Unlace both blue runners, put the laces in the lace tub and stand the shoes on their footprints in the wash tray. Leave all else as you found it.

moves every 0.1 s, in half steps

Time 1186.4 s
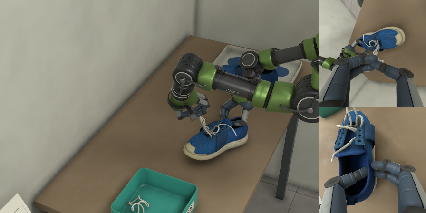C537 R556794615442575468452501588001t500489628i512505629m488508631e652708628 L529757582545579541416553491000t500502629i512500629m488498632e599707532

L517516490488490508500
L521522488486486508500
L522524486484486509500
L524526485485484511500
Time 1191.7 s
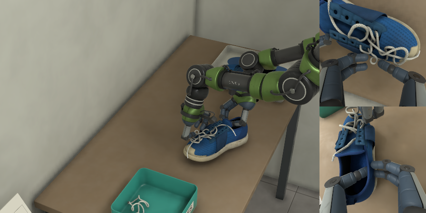C537 R556794615442575468453501588001t500489628i512505629m488508631e652708628 L529790600515595528441531426019t500519630i512483631m488482631e595704546

Lt500495500i500505500m500505500
Lt500495500i500505500m500505500
Lt500495500i500505500m500505500
Lt500495500i500505500m500505500
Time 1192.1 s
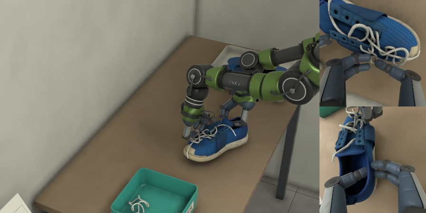C537 R556794615442575468453501588001t500489628i512505629m488508631e652708628 L529790600515595528441531426006t500512630i512489631m488489631e595704546

Lt500495500i500505500m500505500
Lt500495500i500506500m500505500
Lt500495500i500506500m500505500
Lt500495500i500506500m500506500
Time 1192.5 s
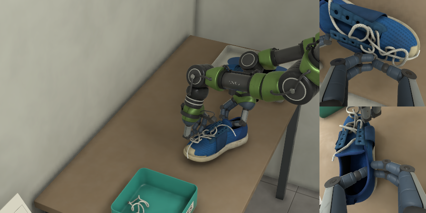C537 R556794615442575468453501588001t500489628i512505629m488508631e652708628 L529790600515595528441531426000t500507630i512494631m488494631e595704546

Li500503499m500503499
Lt500493495i500507496m500506497
Lt500486489i500512492m500510493
Lt500482485i500516489m500514490
hold
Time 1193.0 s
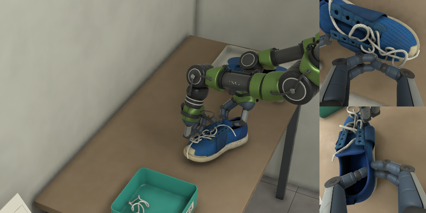C537 R556794615442575468453501588001t500489628i512505629m488508631e652708628 L529790600515595528441531426000t500503629i512495632m488499630e595704546

Lt500484487i500515490m500511492
hold
Lm500510493
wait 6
L500496500
L500494500
L500490500
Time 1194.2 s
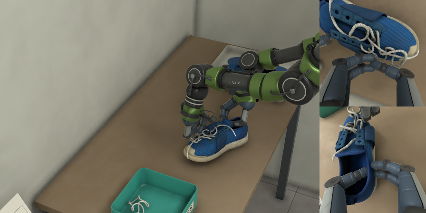C537 R556794615442575468453501588001t500489628i512505629m488508631e652708628 L529790600515595528441531426000t500503629i512495632m488500629e595704546

L501488497
L500482496
L499476494503500501500
L498472495507502501500
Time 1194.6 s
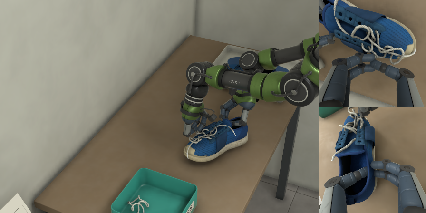C537 R556794615442575468453501588001t500489628i512505629m488508631e652708628 L529787599515595529441532426000t500503629i512495632m488500629e596704545

L497466493512506501500
L496462491516508502500
L498460490519508503500
L498460490519508503500
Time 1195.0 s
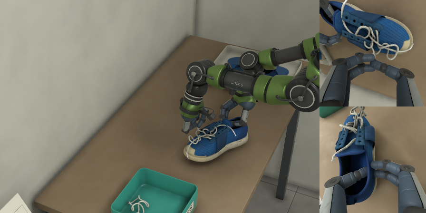C537 R556794615442575468453501588001t500489628i512505629m488508631e652708628 L528782598515592535438536431000t500503629i512495632m488500629e599706541

L496458491520508504500
L496458491520508504500
L496458491520508504500
L499466492514506502500
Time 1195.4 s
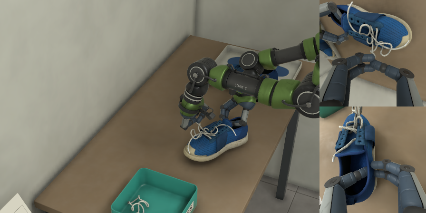C537 R557794615442575468453501588001t500489628i512505629m488508631e652708628 L527774596515588545434543439000t500503629i512495632m488500629e603708536

L498476495510504502500
hold
hold
hold
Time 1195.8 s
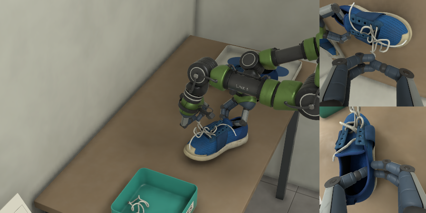C537 R557794615442575468452501588001t500489628i512505629m488508631e652708628 L527773596515587547433544441000t500502628i512496632m488500629e604708535

hold
hold
hold
hold
hold
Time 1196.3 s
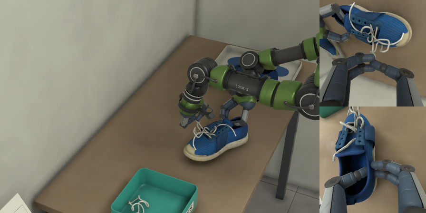C537 R557794615442575468452501588001t500489628i512505629m488508631e652708628 L527772596515587547433544441000t500502628i512496632m488500629e604708535

hold
L502494499
L498488496
L498482495503502501500
L496476491504502500500
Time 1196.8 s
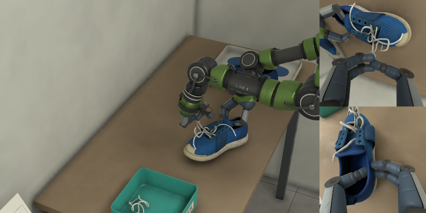C537 R557794615442575468452501588001t500489628i512505629m488508631e652708628 L527772595515587548433544441000t500502628i512496632m488500629e604708535

L494470487505504502500
L492466486505504502500
L491462484505504502500
L491462484507504501500
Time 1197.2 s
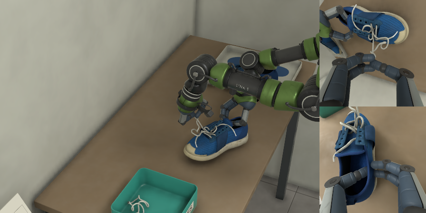C537 R557794615442575468452501588001t500489628i512505629m488508631e652708628 L526767594515585550431545444000t500502628i512496632m488500629e605709534

L490458483507504501500
L490458483507504501500
L490456483507504501500
L490460483505504502500
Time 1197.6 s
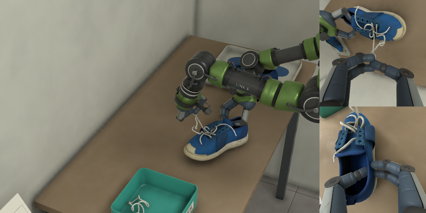C537 R557794615442575468452501588001t500489628i512505629m488508631e652708628 L524762591516584553430547446000t500502628i512496632m488500629e605709532

L492468488
L497482493503502501500
hold
hold
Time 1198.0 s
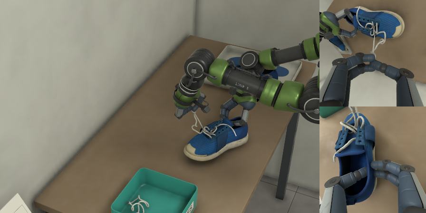C537 R557794615442575468452501588001t500489628i512505629m488508631e652708628 L523757589516582554429548449000t500502628i512496632m488500629e605709532

hold
hold
L501492497
L498486496
L496478491500502500500
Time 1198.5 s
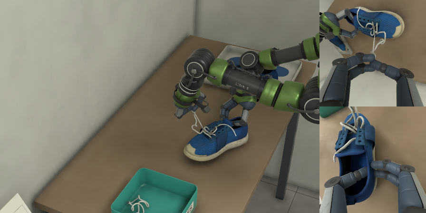C537 R557794615442575468452501588001t500489628i512505629m488508631e652708628 L523757589516582555429548449000t500502628i512496632m488500629e605709532

L493470490
L492464486501504502500
L492460482503504501500
L491458480503504501500
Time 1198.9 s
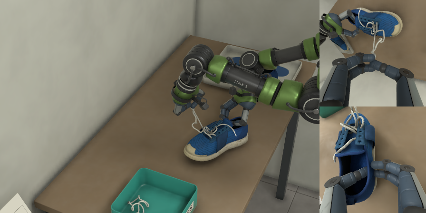C537 R557794615442575468452501588001t500489628i512505629m488508631e652708628 L522752587517582555428548450000t500502628i512496632m488500629e604709531

L488454479503504501500
L488452479501506502500
L489452481
L493464485500504500500t500487489i500513491m500511493
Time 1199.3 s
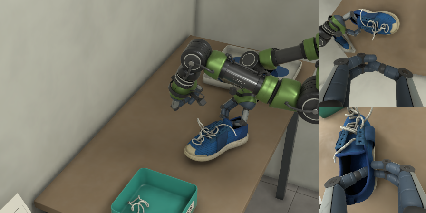C537 R557794615442575468452501588001t500489628i512505629m488508631e652708628 L520745584517582555426548453000t500500626i512499630m488500629e602708531

Lt500488491
hold
Lt500506503i500497501m500496502
hold
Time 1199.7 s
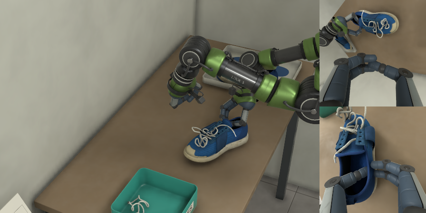C537 R556794615442575468453501588001t500489628i512505629m488508631e652708628 L520743583518581555426548453000t500500627i512499630m488500629e602708531

Lt500505503
Lt500501501i500500499m500499500
Lt500499499i500502498m500501499
Lt500501500i500500499m500499500
Lt500502501
Lt500503502i500499500m500498501
Lt500503501i500499500m500498501
hold
hold
Lt500502501
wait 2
Lm500499500
Lt500501500
Li500501499
L504508505498502501500i500500499
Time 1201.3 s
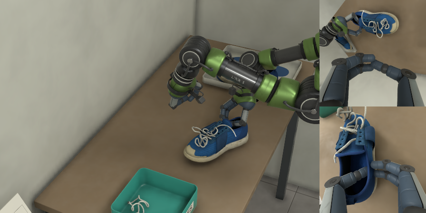C537 R557794615442575468453501588001t500489628i512505629m488508631e652708628 L520743583518581555426548453000t500505627i512496630m488496630e602708531

L511538519488508497500t500505501i500496500m500495500
L519572533474514492500t500513502i500488501m500487501
L527598545466520487500t500516502i500484501m500487501
L531610550461522487500t500513501m500487500
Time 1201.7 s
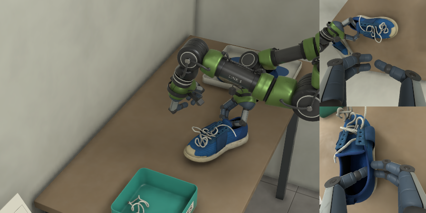C537 R557794615442575468453501588001t500489628i512505629m488508631e651708628 L522752587524586545425546453011t500515629i512488631m488487631e599707534

L533612553460522485500i500492500m500492500
L531604550464522488500
L525574535474516490500m500498500
L515540518485508496500t500499500m500501500
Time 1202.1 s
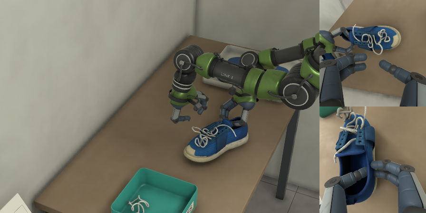C537 R557794615442575468453501588001t500489628i512505629m488508631e652708628 L526767593534590526423543453025t500522629i512480631m488480631e593704542

Lm500501500
L503502501
hold
Li500501500m500501500
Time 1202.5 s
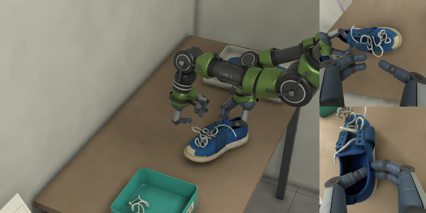C537 R557794615442575468453501588001t500489628i512505629m488508631e652708628 L527771594536591521422542453024t500521629i512480631m488480631e593703543

L497516493t500499499i500502499
L491542480500498500500t500495498i500505498m500504498
L489550476t500498499i500502499m500502499
L492538482t500495498i500504498m500504498
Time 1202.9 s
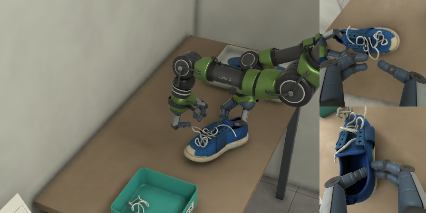C537 R557794615442575468453501588001t500489628i512505629m488508631e652708628 L526775592536591521423542453018t500518628i512483630m488483630e592703543

L496518491501498502500t500501502i500499501m500499501
L501506497
hold
hold
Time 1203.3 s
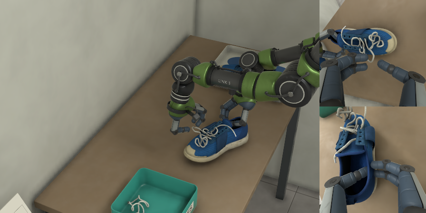C537 R557794615442575468453501588001t500489628i512505629m488508631e652708628 L525778591535591522423542452019t500519629i512482630m488482630e592703543

L506510504506498504500t500499500
L511520504510496507500t500496498i500503499m500503499
L513530505515494509500t500497500i500503500m500503500
L516532506516492510500t500495498i500504499m500504499
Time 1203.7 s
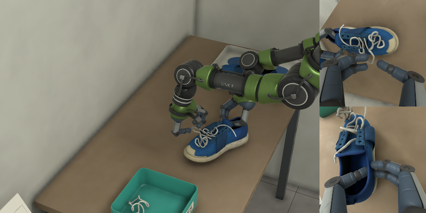C537 R557794615442575468453501588001t500489628i512505629m488508631e652708628 L526780591533591525422542453017t500517629i512483630m488483630e594704541

L511524506512494508500t500500501i500501501m500501501
hold
hold
hold
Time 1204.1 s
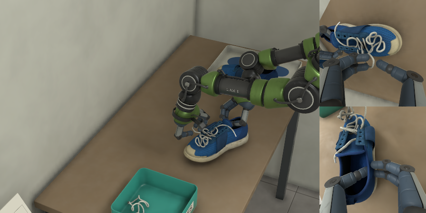C537 R557794615442575468453501588001t500489628i512505629m488508631e652708628 L527783592529590532422542453014t500516629i512485631m488485631e597706539

hold
Lt500496500i500505500m500505500
Lt500495500
Lt500495500i500506500m500505500
Lt500495500i500506500m500506500
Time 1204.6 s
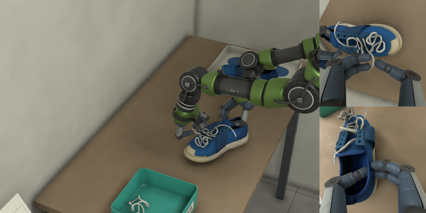C537 R557794615442575468453501588001t500489628i512505629m488508631e652708628 L527784592529590532422542453007t500512630i512488631m488488631e597706539

Lt500495500i500506500m500506500
Lt500495500i500506500m500506500
Lt500495500i500506499m500506499
Lt500494499i500506499m500506499
